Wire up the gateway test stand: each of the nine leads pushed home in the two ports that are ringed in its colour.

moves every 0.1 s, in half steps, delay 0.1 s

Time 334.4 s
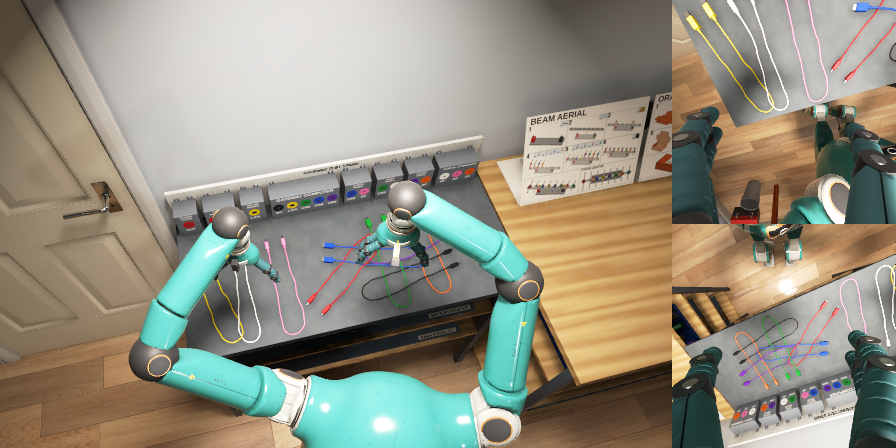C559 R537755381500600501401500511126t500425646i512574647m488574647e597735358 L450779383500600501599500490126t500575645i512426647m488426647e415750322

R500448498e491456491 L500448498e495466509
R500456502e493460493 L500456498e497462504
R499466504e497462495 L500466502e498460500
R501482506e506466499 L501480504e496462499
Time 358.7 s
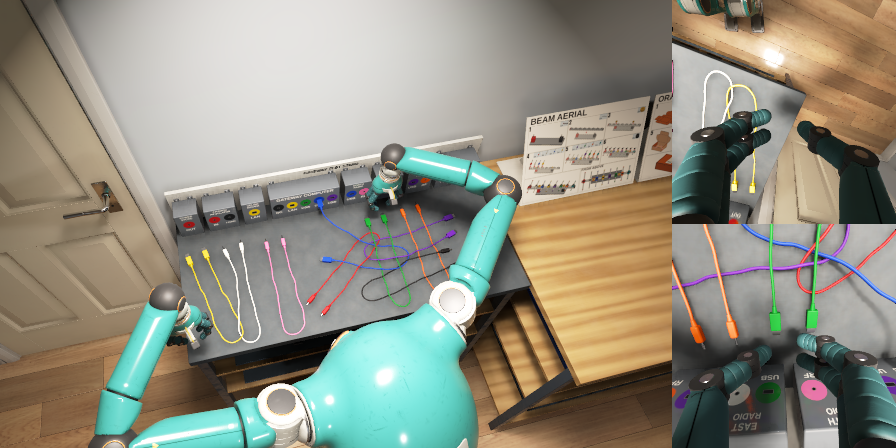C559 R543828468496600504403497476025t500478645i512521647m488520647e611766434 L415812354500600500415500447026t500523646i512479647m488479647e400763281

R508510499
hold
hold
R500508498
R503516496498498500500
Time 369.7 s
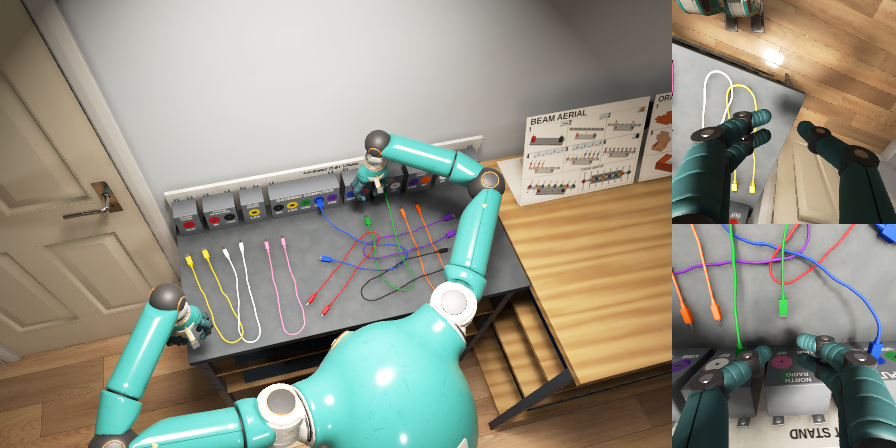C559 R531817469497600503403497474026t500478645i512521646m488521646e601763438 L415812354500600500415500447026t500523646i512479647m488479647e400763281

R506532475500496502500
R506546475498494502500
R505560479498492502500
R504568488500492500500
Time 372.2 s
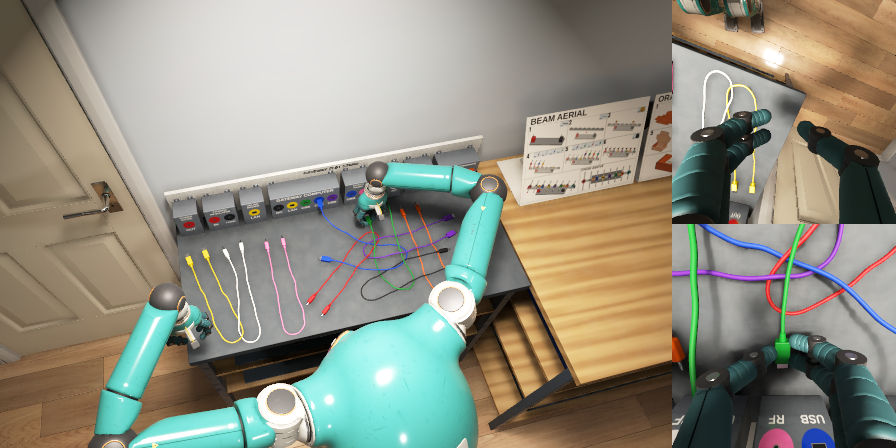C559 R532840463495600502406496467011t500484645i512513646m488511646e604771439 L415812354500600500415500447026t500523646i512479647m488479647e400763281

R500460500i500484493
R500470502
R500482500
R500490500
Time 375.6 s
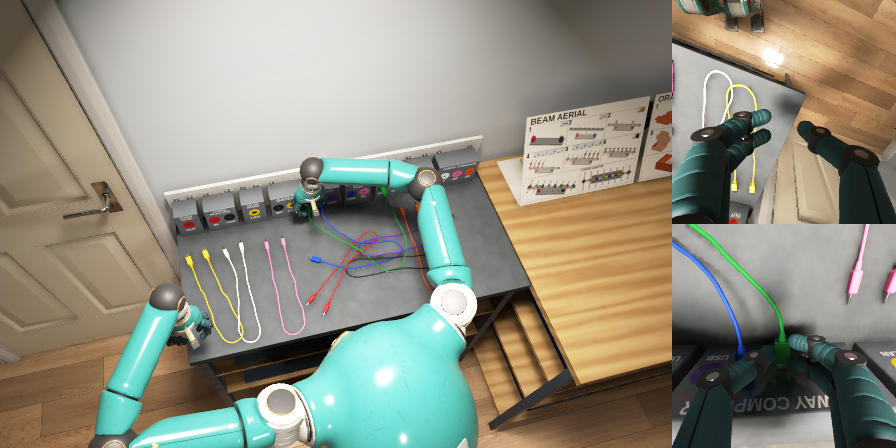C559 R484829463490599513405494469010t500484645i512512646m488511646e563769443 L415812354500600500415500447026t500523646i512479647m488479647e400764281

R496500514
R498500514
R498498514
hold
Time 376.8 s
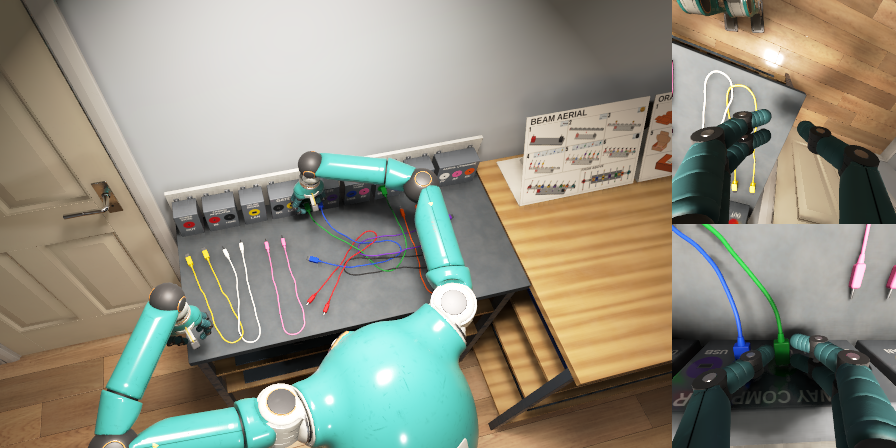C559 R484829466493600507405495468017t500481645i512515646m488514646e561771443 L415812354500600500415500447026t500523646i512479647m488479647e400764281

Rt500501500i500503500m500504500
Rt500501500
Rt500503500i500496500m500496500
Rt500504500i500496500m500496500
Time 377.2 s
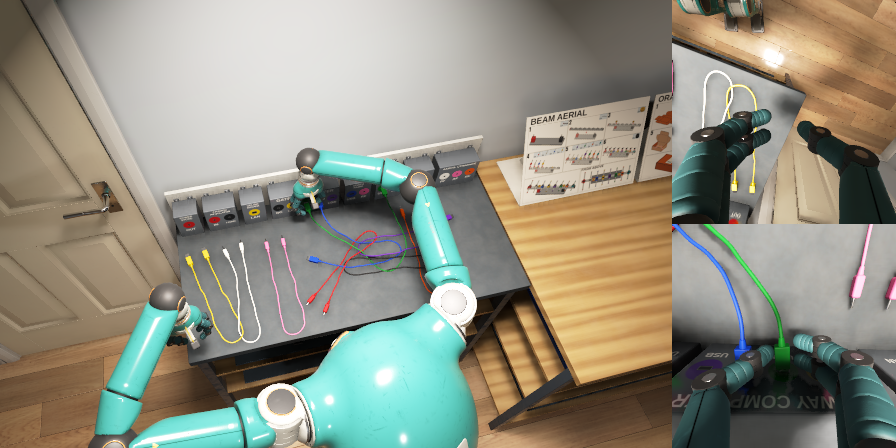C559 R484829465495600502406496465019t500481645i512518646m488518646e558772443 L415812354500600500415500447026t500523646i512479647m488479647e400764281

Rm500496500
Rt500499500i500501500m500501500
Rt500509496i500494497m500493497
Rt500519491i500486494m500485494
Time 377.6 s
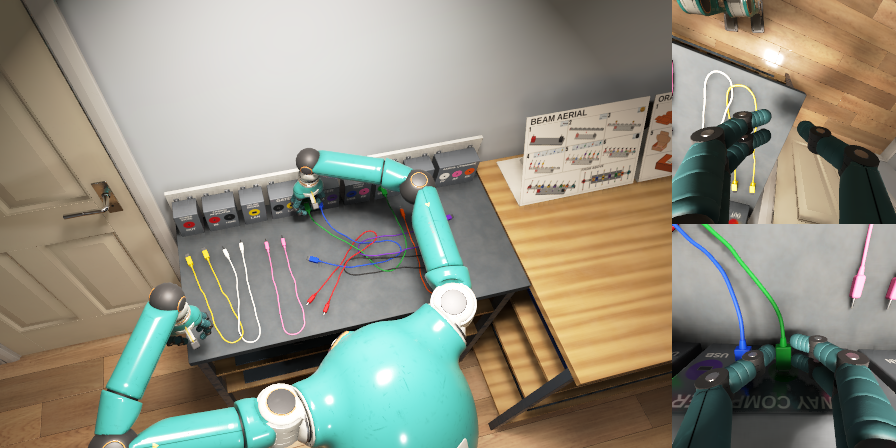C559 R484830465495600502406496465014t500483645i512514646m488514646e558772443 L415812354500600500415500447026t500523646i512479647m488479647e400764281

Rt500525487i500481492m500480491
Rt500522488i500484493
R502500502t500523488i500484493
R503500509
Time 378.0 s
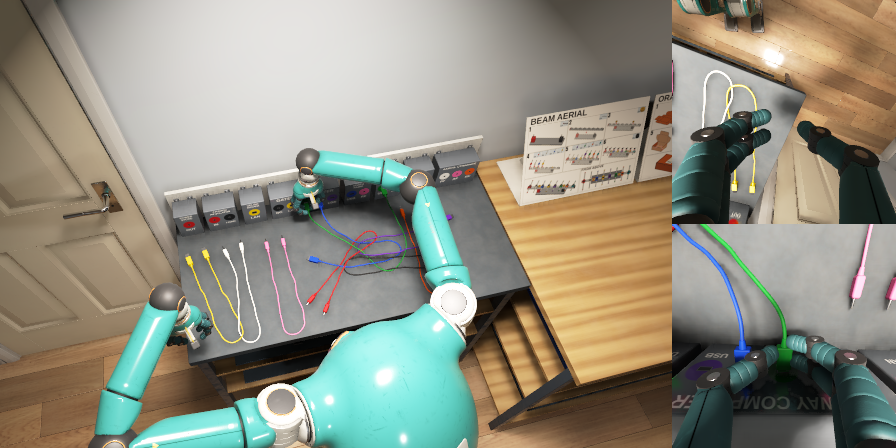C559 R484830465495600502406496465008t500487644i512510644m488513646e558772443 L415812354500600500415500447026t500523646i512479647m488479647e400764281

R501500516
R501500520m500480491
R501500522
hold
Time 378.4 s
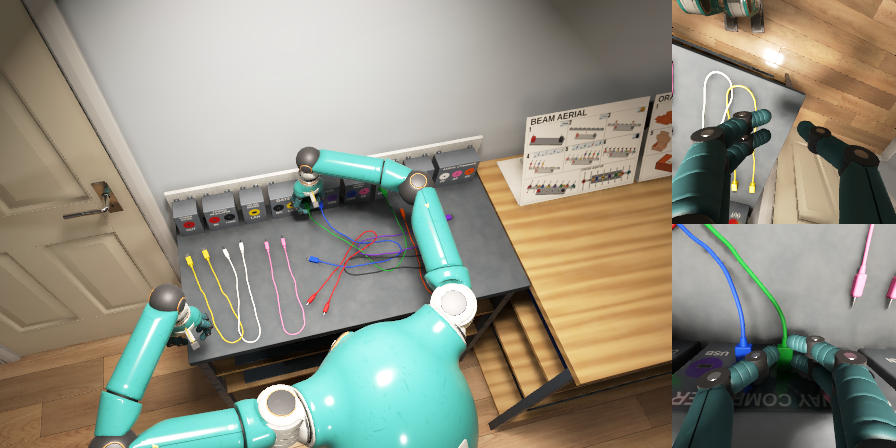C559 R484830466495600501407496465008t500487643i512511645m488513646e558772442 L415812354500600500415500447026t500523646i512479647m488479647e400764281

R501500516
hold
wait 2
R500500510t500519490i500485493m500482492
R501500504t500509496i500495497m500492496
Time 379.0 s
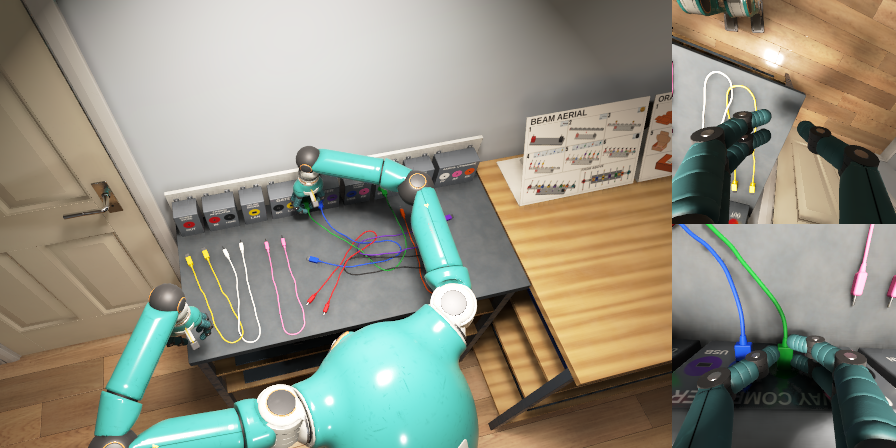C559 R484830466495600501407496465008t500487643i512511645m488513646e557772442 L415812354500600500415500447026t500523646i512479647m488479647e400764281

R502500502t500496501i500506501m500503500
R500500502t500491502i500509502m500507501
Rt500490502i500510502m500507501
R500498500t500493501i500509501e498488498
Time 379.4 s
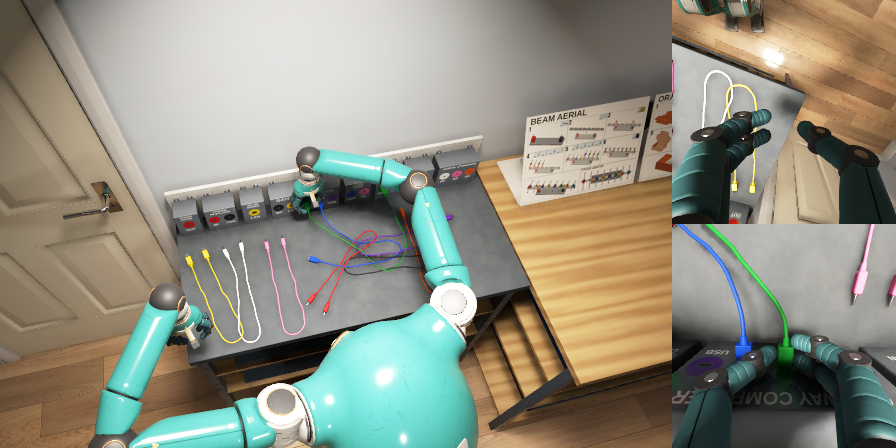C559 R484830466495600502406496465018t500482645i512517646m488518646e558772443 L415812354500600500415500447026t500523646i512479647m488479647e400764282

R501490494t500498500i500503500m500502500e500486498
R504478486
R504464474i500498500
R506450464500494500500
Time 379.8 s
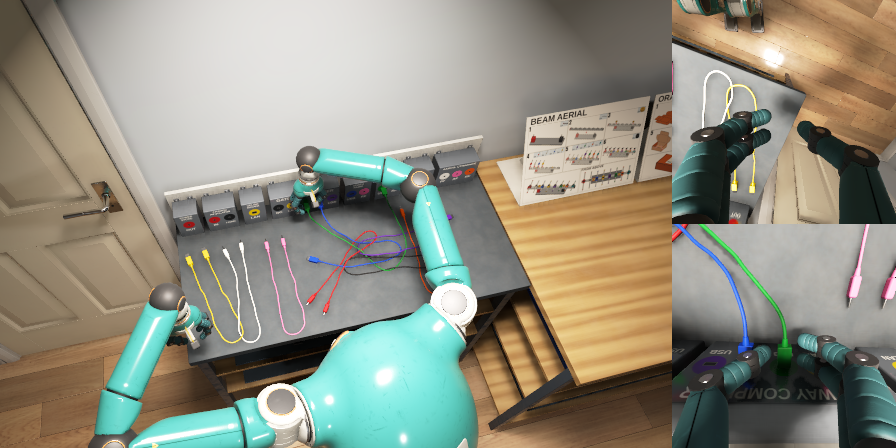C559 R485826464495600502406496465026t500478645i512522646m488521647e558770442 L415812354500600500415500447026t500523646i512479647m488479647e400763281

R504450450500472500500i500499500
R502456438498450500500
R500472433498434498500
R497484431500428498500e498490498
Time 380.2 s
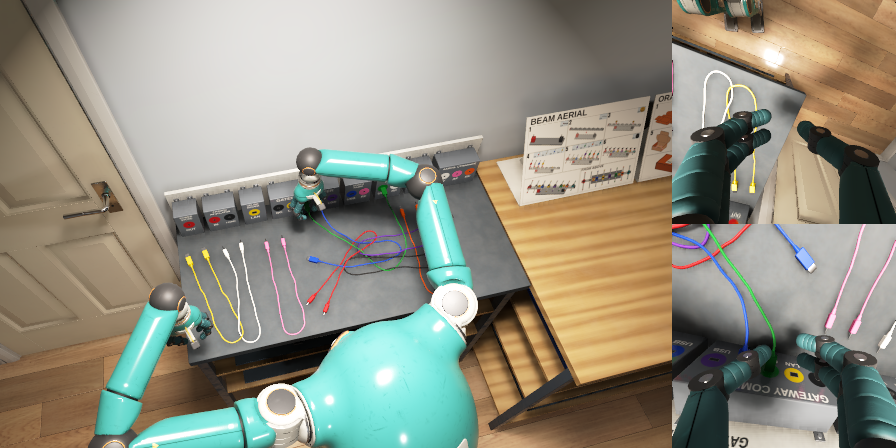C559 R485816452495600501419496442026t500478645i512520646m488521647e561765442 L415812354500600500415500447026t500523646i512479647m488479647e400763281

R495496430500428500500e498492498
R494500432498432500500e492500499
R493502440498444500500e492502499
R496510451498458500500
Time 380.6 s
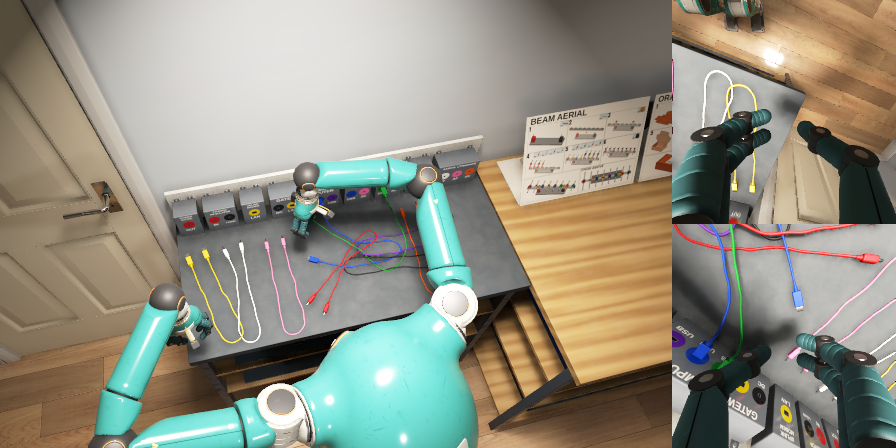C559 R484815437496600499459497409026t500478645i512521646m488521647e561763441 L415812354500600500415500447026t500523646i512479647m488479647e400763281

R498504463498472500500
R498502475500482500500
R498500488500492500500
hold
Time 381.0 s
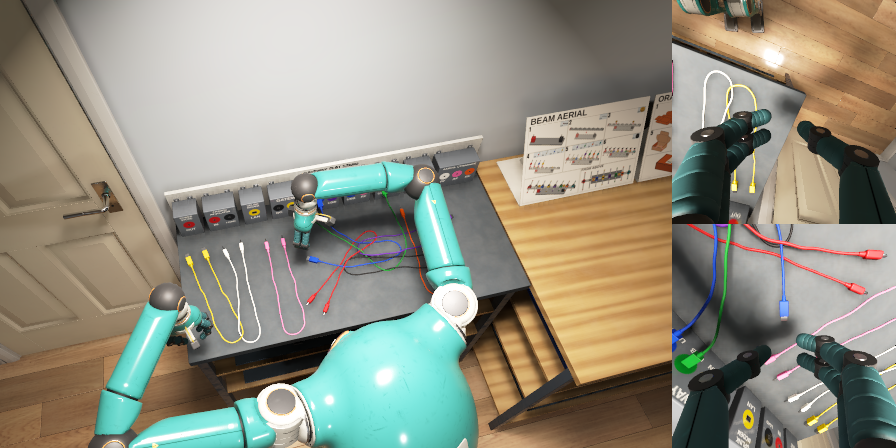C559 R484816430496600498477497403026t500478645i512521646m488521647e559764441 L415812354500600500415500447026t500523646i512479647m488479647e400763281

hold
hold
R506506499
R510514498
R517524497500498500500
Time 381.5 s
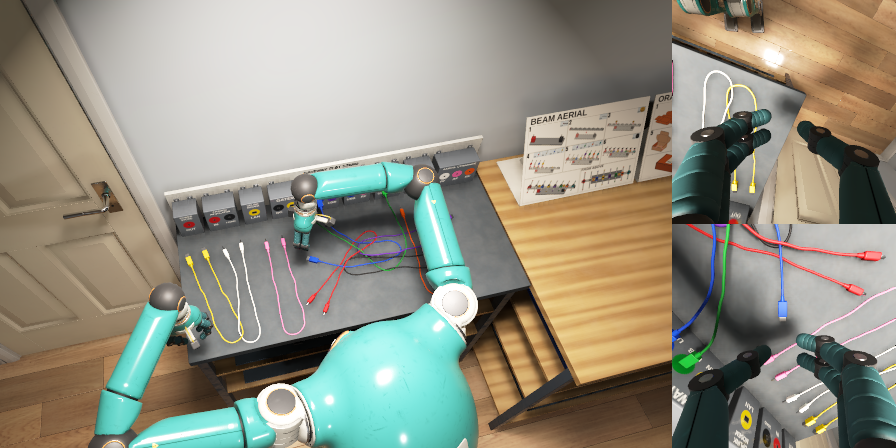C559 R484817430496600498477497403026t500478645i512521646m488521647e560765441 L415812354500600500415500447026t500523646i512479647m488479647e400763281

R523534493498496500500
R523548493498494500500
R519560495500494500500
R510568498500496500500e507524505
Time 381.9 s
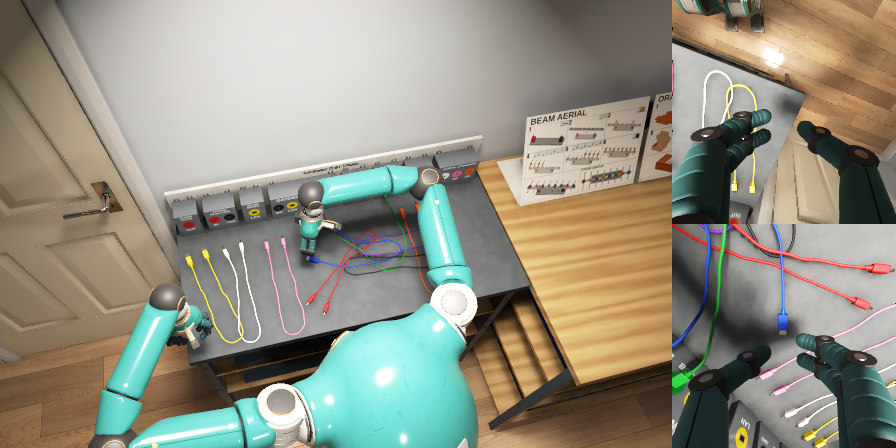C559 R489824429496600497480497402026t500478645i512520646m488521647e564768443 L415812354500600500415500447026t500523646i512479647m488479647e400763281

R504568499
R500558500
R500548500
R500534500
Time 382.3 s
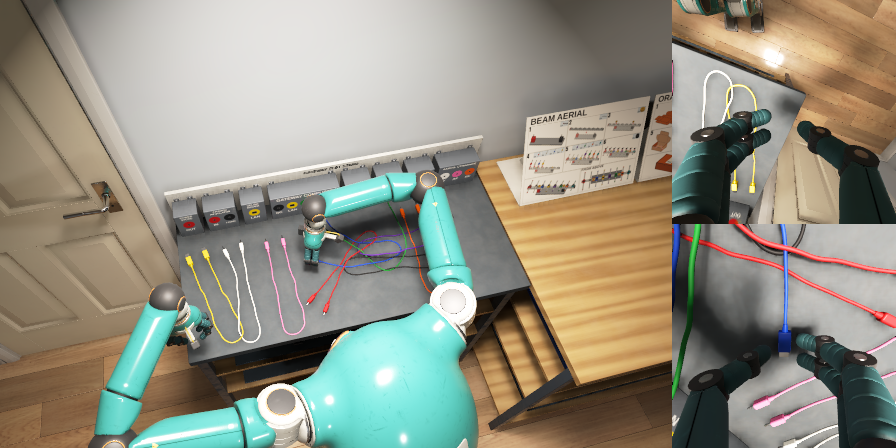C559 R490838428496600497482496402026t500478645i512520646m488521647e564774444 L415812354500600500415500447026t500523646i512479647m488479647e400763281

R500522498
R500510500
hold
Rt500500501
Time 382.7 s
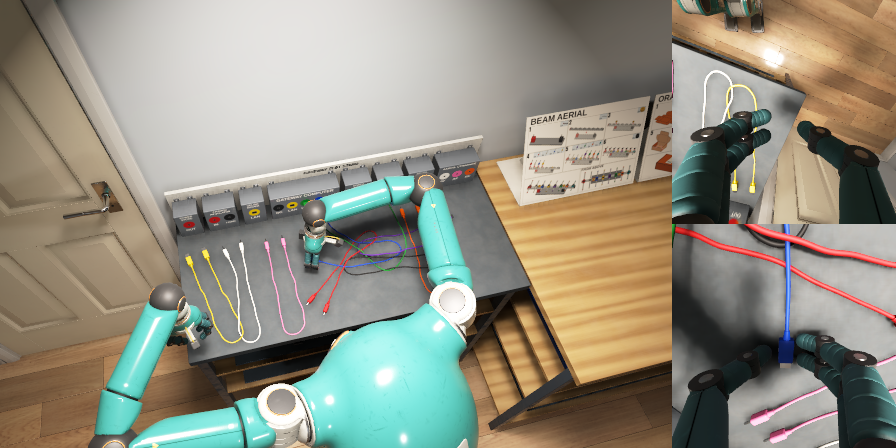C559 R490843429496600498482497402025t500479645i512520646m488521647e564777444 L415812354500600500415500447026t500523646i512479647m488479647e400763281

hold
Rt500502501i500496500m500496500
R500508498498498500500t500504500i500495500m500495500
Rt500504500m500495500
R501510496t500505500i500495500m500495500
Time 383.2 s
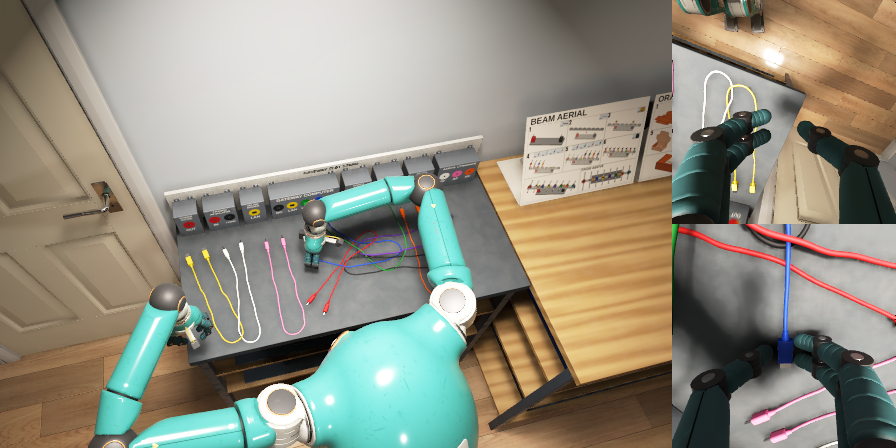C559 R490843429496600498482497402020t500480645i512517647m488517647e564777444 L415812354500600500415500447026t500523646i512479647m488479647e400763281

Ri500495500m500495500
Rm500496500
Rt500505500i500497500
R499504496t500504499i500497499m500497499
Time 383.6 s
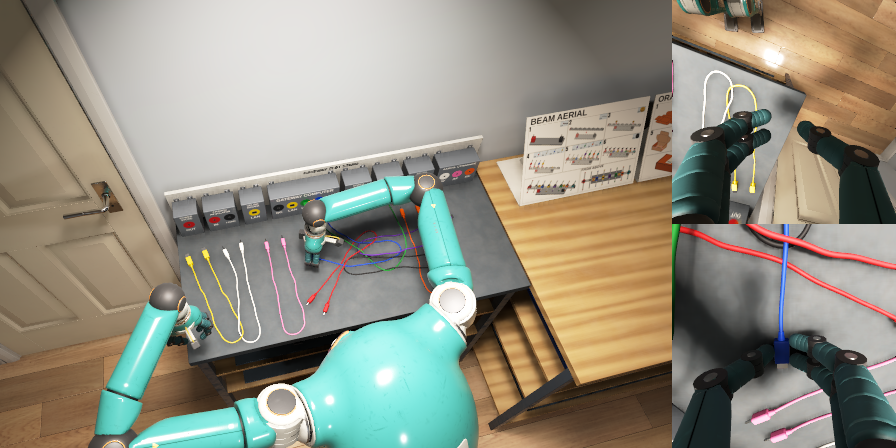C559 R490843429496600498482498402015t500482646i512513647m488513647e564777444 L415812354500600500415500447026t500523646i512479647m488479647e400763281

R499496496t500512495i500491496m500492496
R501480496t500519491i500486493m500486493
R500464498t500520490i500484493m500485493
R500458500m500485494
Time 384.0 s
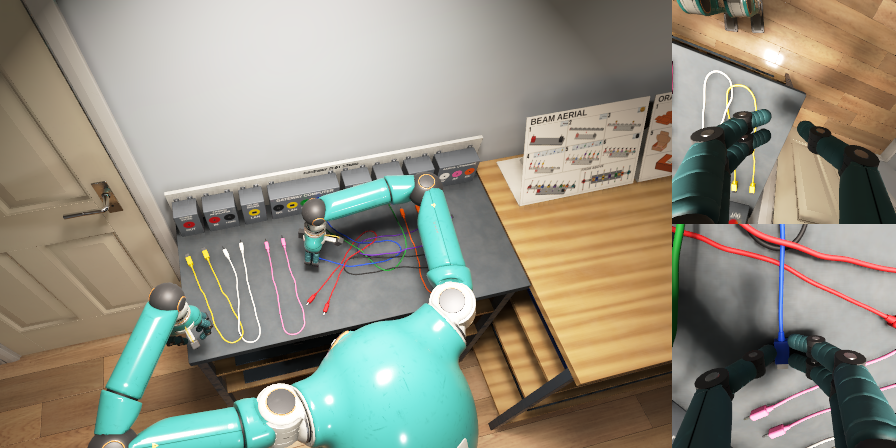C559 R490840428496600497482497402011t500484645i512512646m488511646e564776444 L415812354500600500415500447026t500523646i512479647m488479647e400763281

R500460502
R500470502
R500480500
hold
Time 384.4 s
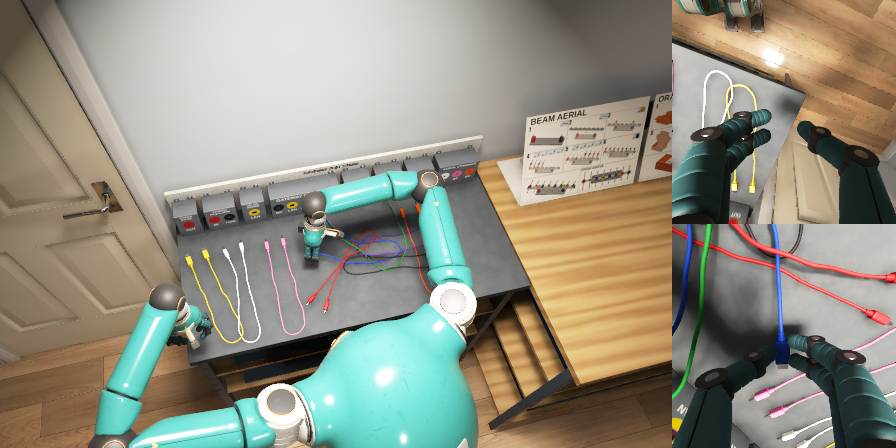C559 R490833428496600497482496402010t500484644i512512646m488512646e565773444 L415812354500600500415500447026t500523646i512479647m488479647e400763281

hold
R500500500
hold
R500498500
R502490502
R505480505500504500500
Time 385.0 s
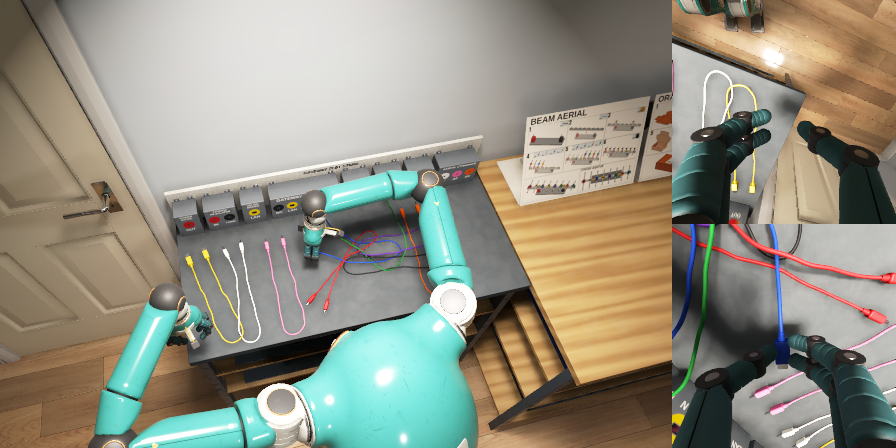C559 R490831428496600497482496402010t500484644i512512646m488512646e565772444 L415812354500600500415500447026t500523646i512479647m488479647e400763281

R509466509500512500500e510478498
R514456514500522500500e517472497
R526448526502532500500e531472497
R539448538502540500500e545468495
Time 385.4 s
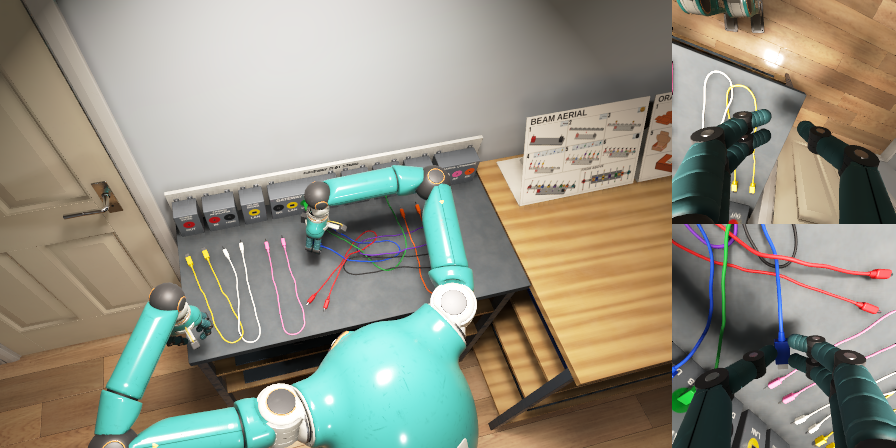C559 R493823431496600498471496404010t500484644i512512646m488512646e567768443 L415812354500600500415500447026t500523646i512479647m488479647e400764281

R551460548500550500500
R558474556500554500500
R562490558500556500500
R560498560502556500500
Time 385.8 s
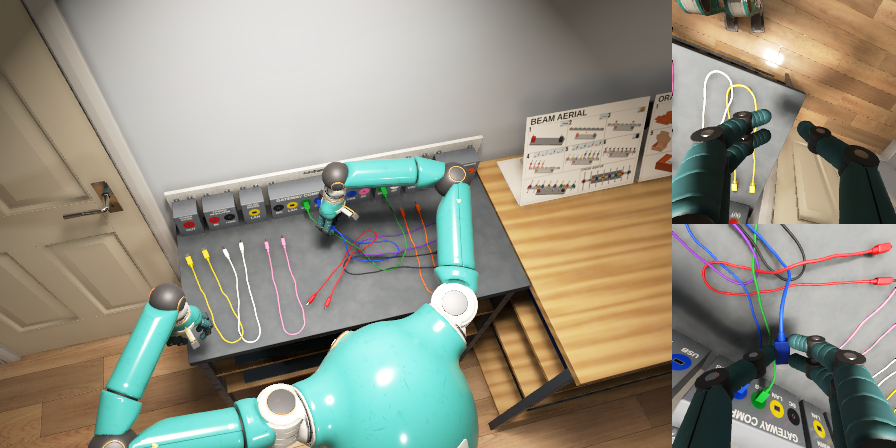C559 R504816442495600500437497422010t500484644i512512646m488511646e579763442 L415812354500600500415500447026t500523646i512479647m488479647e400763281

R557510563502556500500
R553520565502554500500
R544530566502548500500
R535538564502542500500e522512499
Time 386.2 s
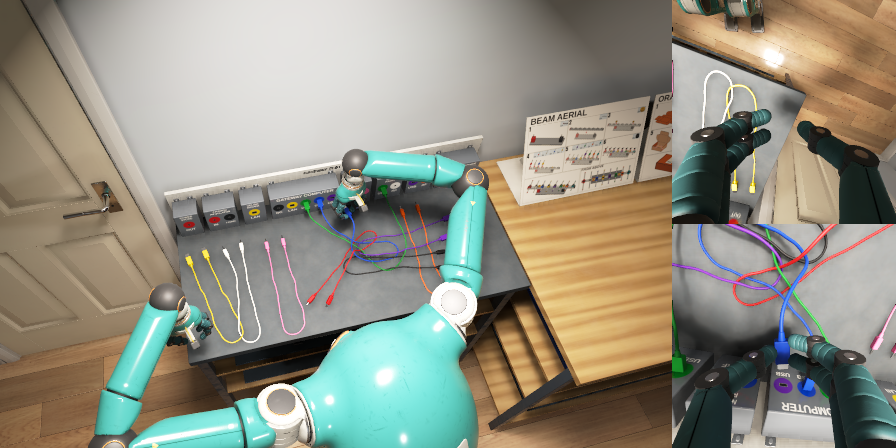C559 R516818456494600503411496454010t500484644i512512646m488511646e591764441 L415812354500600500415500447026t500523646i512479647m488479647e400763281

R524540556502530500500e512510500
R513538545500518502500e502512502
R507530531500508500500
R503520521
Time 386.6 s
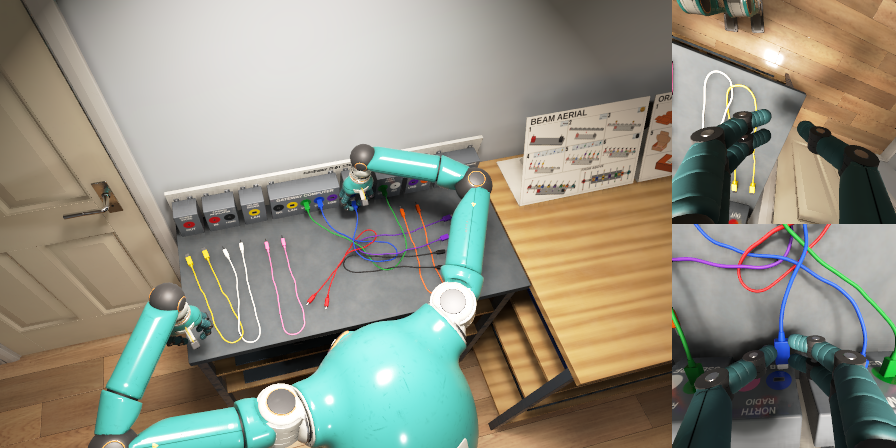C559 R520827467494600504404495473010t500484644i512512646m488511646e594767441 L415812354500600500415500447026t500523646i512479647m488479647e400763281

R500510510502500500500
hold
hold
R499500504500500502500
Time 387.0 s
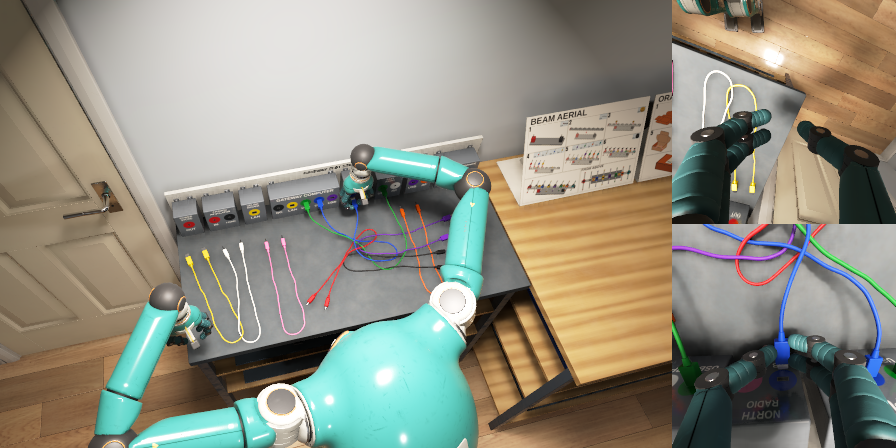C559 R521829469494600505404496473010t500484644i512512646m488511646e594768442 L415812354500600500415500447026t500523646i512479647m488479647e400763281

R499500508
R498502512500500502500
R498500512
R496500512
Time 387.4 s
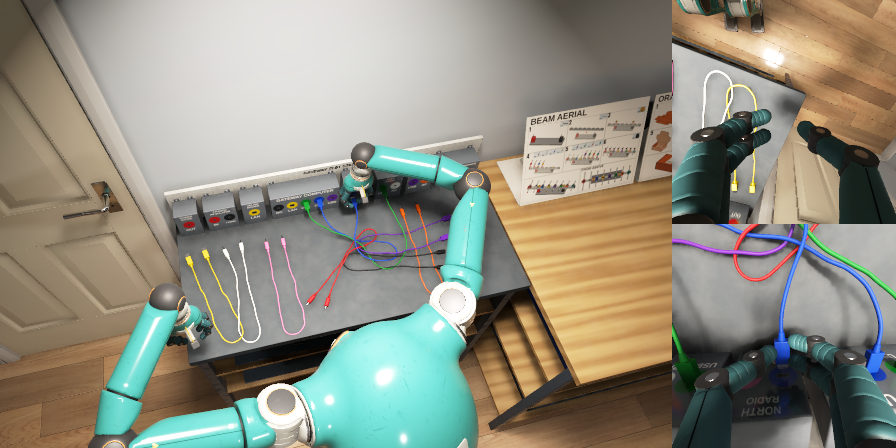C559 R520829471493600505404494473010t500484644i512512646m488511646e593769442 L415812354500600500415500447026t500523646i512479647m488479647e400763281

R496500512
R498500514
R498500514
R496500514
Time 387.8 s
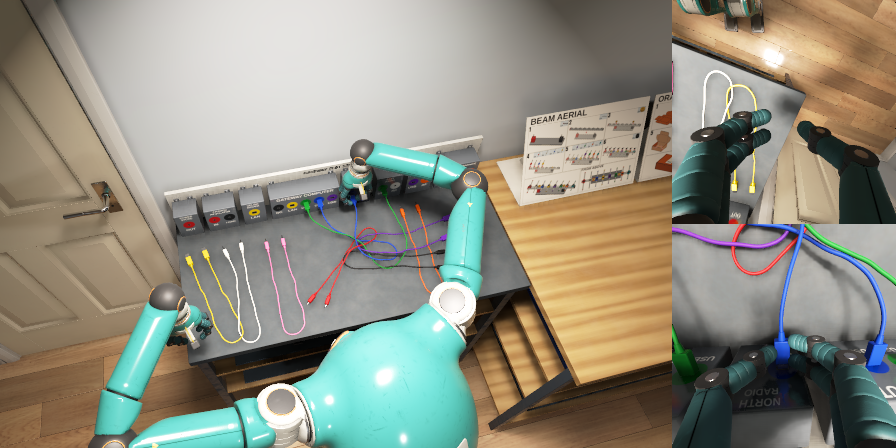C559 R520829474493600504404494473010t500484644i512512646m488512646e592769442 L415812354500600500415500447026t500523646i512479647m488479647e400763281

R496500514
hold
hold
R498502512t500521490i500481491m500482491
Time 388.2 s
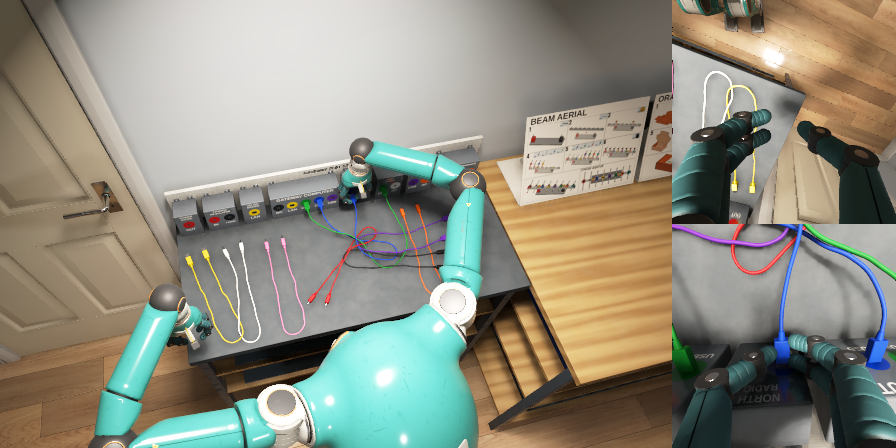C559 R519829475493600504404494473010t500484644i512512646m488511646e591770442 L415812354500600500415500447026t500523646i512479647m488479647e400763281

R498502514t500526487i500478489m500478489
Rt500526486i500477489
hold
hold
R499500506t500514494i500488495m500488495
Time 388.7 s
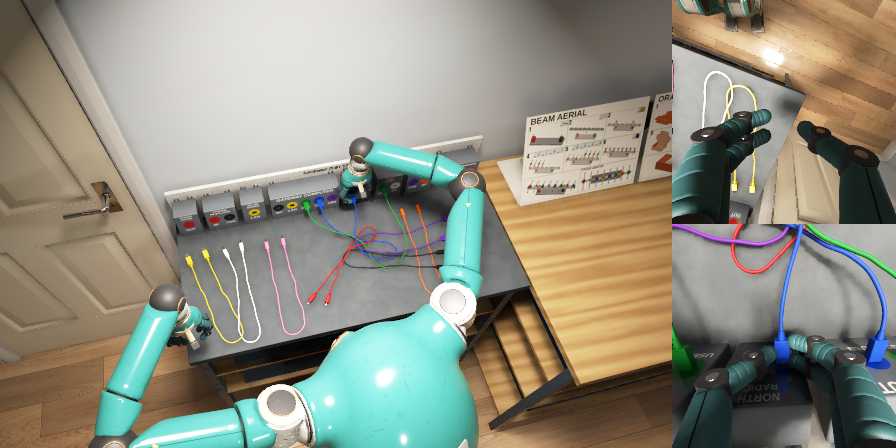C559 R519829475493600504404494473010t500485644i512512646m488511646e590770442 L415812354500600500415500447026t500523646i512479647m488479647e400763281

R500500500t500500501i500499500m500499500
R500500500t500499500i500501500m500501500
R500500500500498500500t500498500i500503500m500503500
R503504496498490498500t500498499
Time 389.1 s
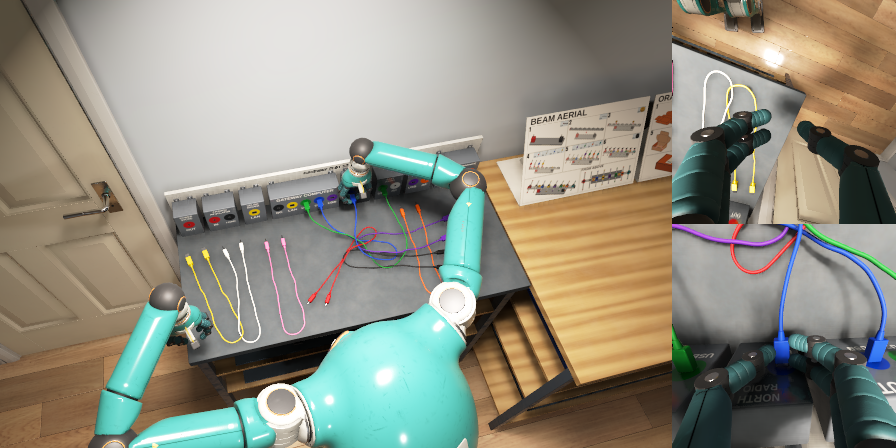C559 R519829475493600504404494473013t500482645i512513646m488512646e591770442 L415812354500600500415500447026t500523646i512479647m488479647e400763281

R507508493497484495500
R505506493496488497500
R503502496t500502500
R502500500500498500500
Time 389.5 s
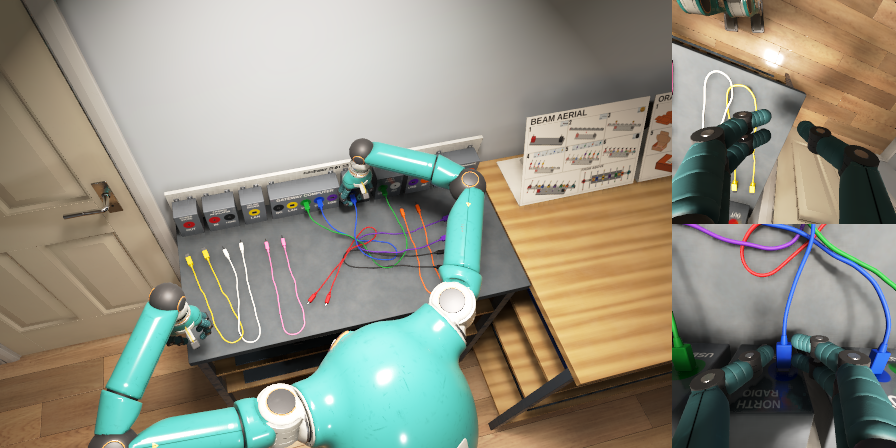C559 R520830474495600502406496466017t500481644i512515646m488515646e591770442 L415812354500600500415500447026t500523646i512479647m488479647e400763281

Rt500501501i500497500m500497500
R500500500t500503501i500496500m500501500
Rt500503501
Rt500504500i500501500m500501500
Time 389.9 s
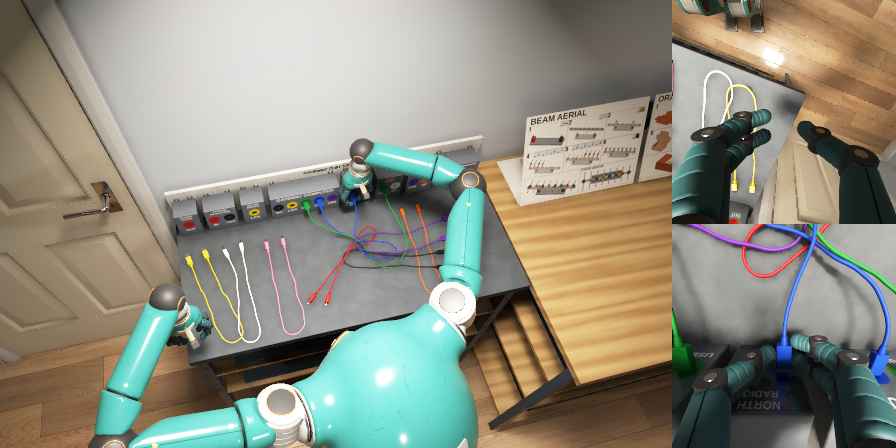C559 R520830474495600502406496465014t500483645i512514646m488514647e591770442 L415812354500600500415500447026t500523646i512479647m488479647e400763281

Rt500503499i500497499m500496499
Rt500509495i500491496m500491497
Rt500511495i500489496m500490497
Rt500512494i500488495m500489496
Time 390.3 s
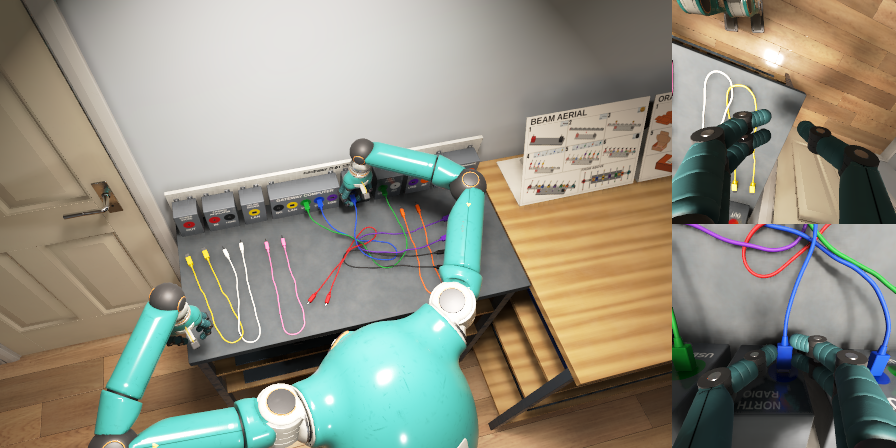C559 R520830474495600502406496465011t500485645i512513646m488514646e591770442 L415812354500600500415500447026t500523646i512479647m488479647e400763281

Rt500514493i500487495m500487495
R503500507t500517492m500486494
R504500513i500487495
R501500516t500519491i500485493m500484493
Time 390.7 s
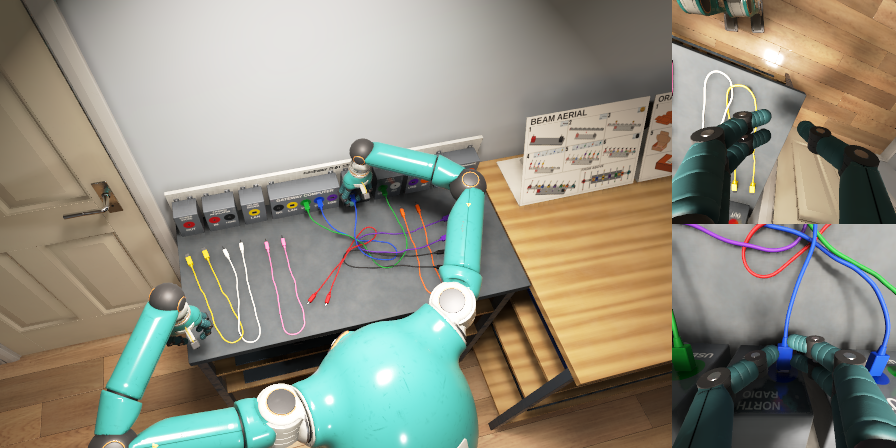C559 R520830474495600502407496465008t500487644i512511646m488513646e591770442 L415812354500600500415500447026t500523646i512479647m488479647e400763281

R501500520t500521489i500483492m500482492
R499500522t500523488i500481491m500480491
R499500522t500522488
hold
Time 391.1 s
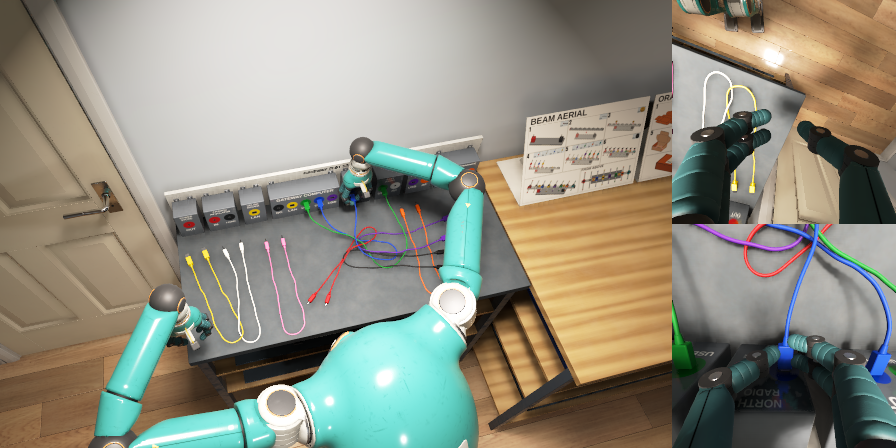C559 R520830475495600501407495464008t500488644i512512646m488514646e590771443 L415812354500600500415500447026t500523646i512479647m488479647e400763281

hold
R500500510t500521489i500482492m500481492
R499500504t500514493i500488495m500487495
R500500502t500501499i500500499m500498499
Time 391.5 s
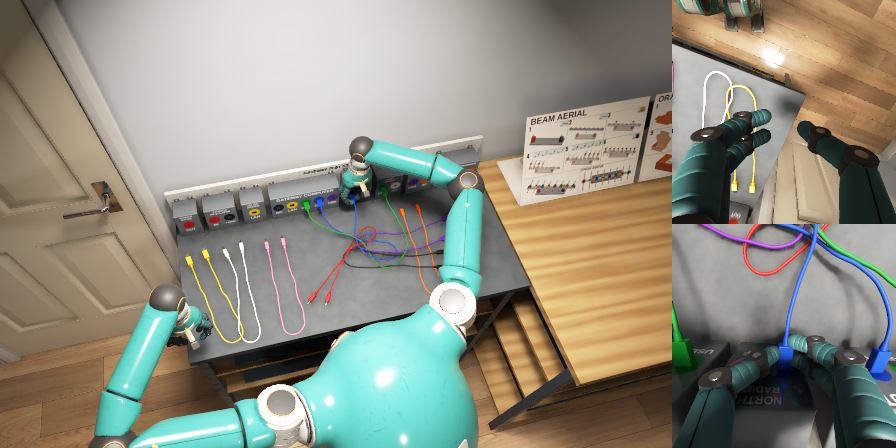C559 R520830475495600501407495464008t500488644i512511646m488514646e590771443 L415812354500600500415500447026t500523646i512479647m488479647e400763281

R500500500t500492501i500508500m500506500
Rt500491502i500509501m500507501
R498498500t500491501i500510501m500507500
R501490496t500496501i500505501m500504501
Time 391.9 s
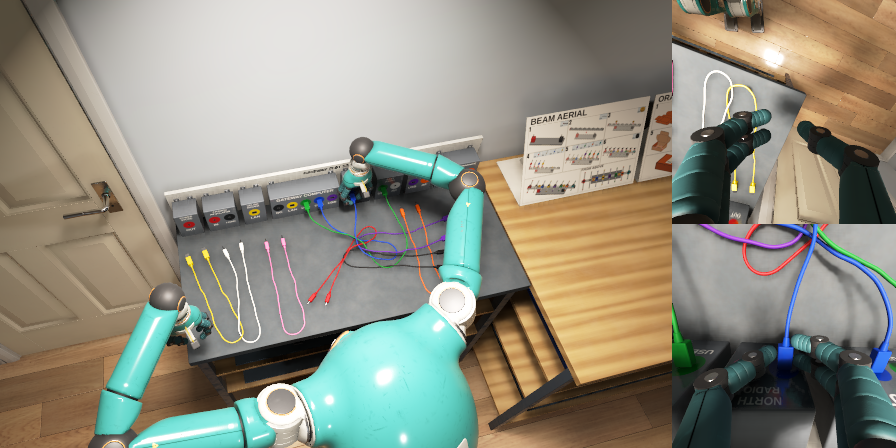C559 R520830475495600502407496465018t500482645i512517646m488518646e591770443 L415812354500600500415500447026t500523646i512479647m488479647e400763281

R502480488t500499500i500501500m500501500
R507464479e515478492
R516450472500502500500i500499500e522472491
R537444467500516500500e544470480
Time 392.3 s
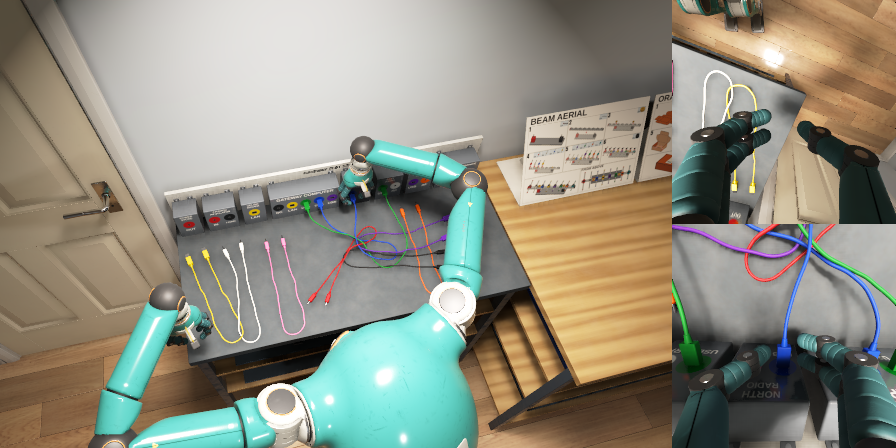C559 R521825472494600502406496465026t500478646i512521646m488521647e592768442 L415812354500600500415500447026t500523646i512479647m488479647e400763281

R556448462498528500500
R578464466498538498500
R589482473498544500500
R594496478498550500500
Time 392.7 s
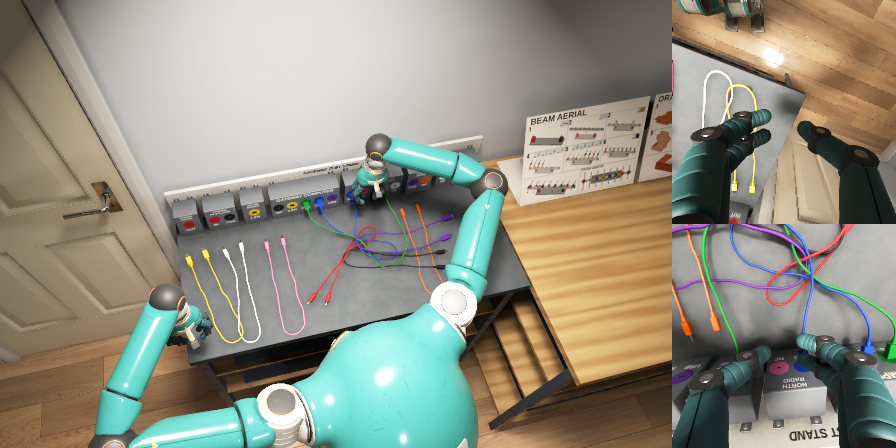C559 R533815465495600503402496483026t500478646i512521646m488521647e604763437 L415812354500600500415500447026t500523646i512479647m488479647e400763281

R594502480498552498500
R592502482498552498500
R590502484500554498500
R592504484500554498500
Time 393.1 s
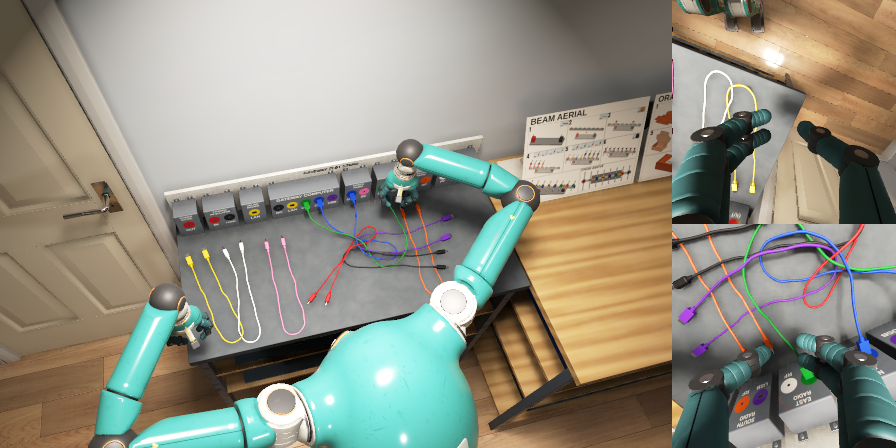C559 R554814461497600504402496522026t500478646i512521646m488521647e622762426 L415812354500600500415500447026t500523646i512479647m488479647e400763281

R592504482498552500500
R594504482498552500500
R594504484500552498500
R592504484500546498500
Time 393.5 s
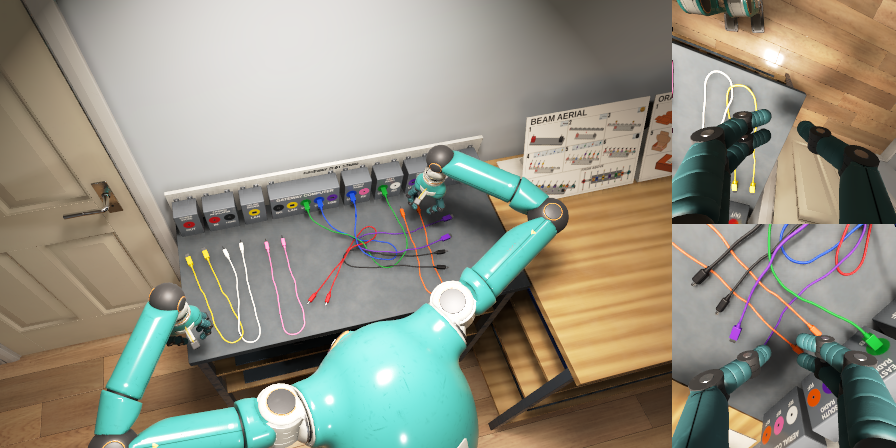C559 R574815457499600505419496559026t500478646i512521646m488521647e636761412 L415812354500600500415500447026t500523646i512479647m488479647e400763281

R588502483498540498500e540506437
R575502485498532500500
R560502489500524500500
R544502493500516498500
